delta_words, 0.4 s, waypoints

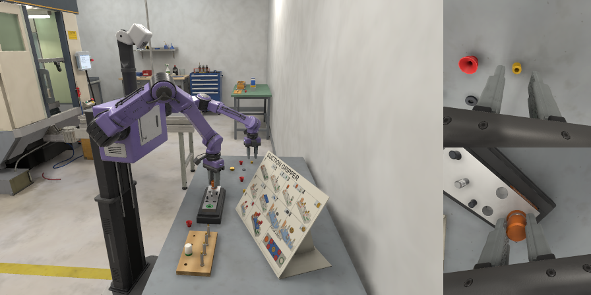R -47 605 1200, 0 100 0, -71 0 70, 26. L 173 643 1621, 0 100 0, 99 0 17, 34. Base. Camera 689, -1 34 94, 100 2 0

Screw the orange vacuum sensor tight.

R right 0 cw 1 open 10 L right 0 B500500500
